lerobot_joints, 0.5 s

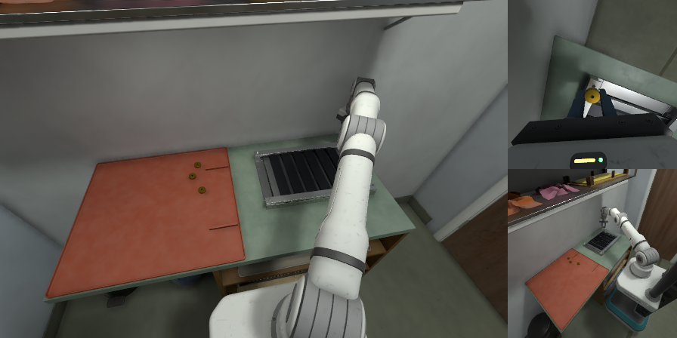R joints 32 69 34 0 77 -148, 697 -406 896, 0 0 -100, -91 -42 0, 27. Torso joints 488. Base. Camera 2 135 1519, 67 -13 -73, -19 -98 0
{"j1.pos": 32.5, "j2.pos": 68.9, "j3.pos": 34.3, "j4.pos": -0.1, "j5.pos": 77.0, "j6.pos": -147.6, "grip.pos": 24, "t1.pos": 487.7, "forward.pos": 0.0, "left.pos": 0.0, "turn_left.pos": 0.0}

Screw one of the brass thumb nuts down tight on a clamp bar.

{"j1.pos": 32.6, "j2.pos": 69.3, "j3.pos": 33.5, "j4.pos": -0.2, "j5.pos": 77.3, "j6.pos": -167.9, "grip.pos": 0, "t1.pos": 487.7, "forward.pos": 0.1, "left.pos": 0.0, "turn_left.pos": 0.0}
